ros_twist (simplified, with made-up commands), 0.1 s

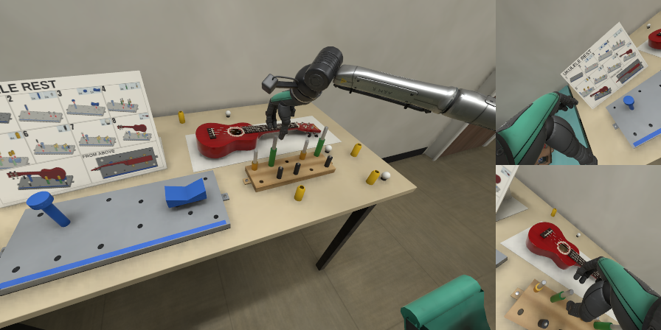R 569 -288 158, -1 1 -100, 100 1 -1, 42, tips 15 18 125, 24 75 126, 7 75 125, -10 41 66, -22 39 60. L 448 419 325, 0 -1 -100, -100 0 0, 96, tips 15 12 123, 21 -106 124, 4 -106 125, -13 -107 122, -28 -104 102. Base. Head -20 36. Camera 139 -30 473, 68 -28 -68, -34 -94 4

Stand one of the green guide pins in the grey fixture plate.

right_twist: {linear: {x: 0.001, y: -0.001, z: -0.112}, angular: {x: 0.00, y: 0.00, z: 0.00}}
right_gripper: {position: 0.036}
right_thumb: {thumb_x: -0.001, thumb_y: 0.031, thumb_z: 0.000}
right_index: {index_x: 0.000, index_y: -0.031, index_z: 0.000}
right_middle: {middle_x: 0.000, middle_y: -0.025, middle_z: 0.000}
right_ring: {ring_x: 0.000, ring_y: 0.000, ring_z: 0.000}
right_little: {little_x: 0.000, little_y: 0.000, little_z: 0.000}
left_twist: {linear: {x: 0.000, y: 0.000, z: 0.000}, angular: {x: 0.00, y: 0.00, z: 0.00}}
left_gripper: {position: 0.096}
left_thumb: {thumb_x: 0.000, thumb_y: 0.000, thumb_z: 0.000}
left_index: {index_x: 0.000, index_y: 0.000, index_z: 0.000}
left_middle: {middle_x: 0.000, middle_y: 0.000, middle_z: 0.000}
left_ring: {ring_x: 0.000, ring_y: 0.000, ring_z: 0.000}
left_little: {little_x: 0.000, little_y: 0.000, little_z: 0.000}
cmd_vel: {linear: {x: 0.000, y: 0.000}, angular: {z: 0.00}}
head: {pan: 0.00, tilt: 0.00}
